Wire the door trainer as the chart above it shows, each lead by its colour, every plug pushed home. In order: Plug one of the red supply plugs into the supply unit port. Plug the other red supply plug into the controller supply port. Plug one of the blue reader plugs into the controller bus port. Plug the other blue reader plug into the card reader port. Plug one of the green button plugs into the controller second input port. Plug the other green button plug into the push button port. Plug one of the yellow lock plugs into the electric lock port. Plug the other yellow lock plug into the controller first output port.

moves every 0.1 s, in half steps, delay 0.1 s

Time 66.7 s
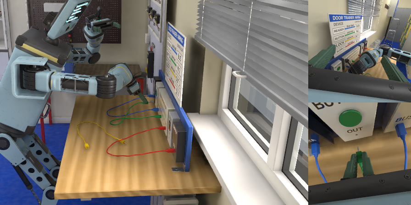C520 R497672731558581509515500401013e451626649 L444578760557507418418515444110e402636849

hold
hold
R502502498
R508500499
R516500497
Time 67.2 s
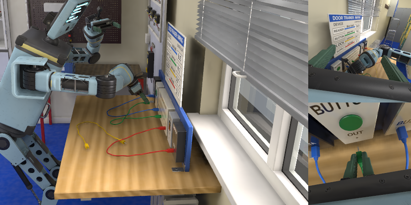C520 R497672731559580509515500401013e451626649 L444578760557507418418515444110e402636849

R520500499
R520500501
R520500503
R520500503
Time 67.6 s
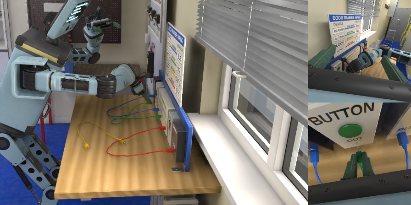C520 R502672731559581509515500401013e451626650 L444578760557507418418515444110e402636849

R520500501
R522500501
R522502501
R518502501
